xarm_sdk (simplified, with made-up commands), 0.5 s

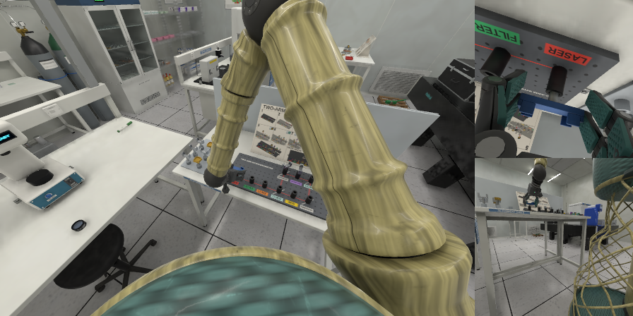R 650 -56 931, 62 -37 -69, 51 86 -1, 79. Base. Camera 130 -9 1557, 70 -8 -71, -12 -99 0
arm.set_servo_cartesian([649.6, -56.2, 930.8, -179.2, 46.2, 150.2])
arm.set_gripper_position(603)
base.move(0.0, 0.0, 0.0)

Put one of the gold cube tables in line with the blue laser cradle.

arm.set_servo_cartesian([649.4, -57.4, 930.1, -179.2, 46.2, 150.1])
arm.set_gripper_position(726)
base.move(0.1, 0.0, 0.0)
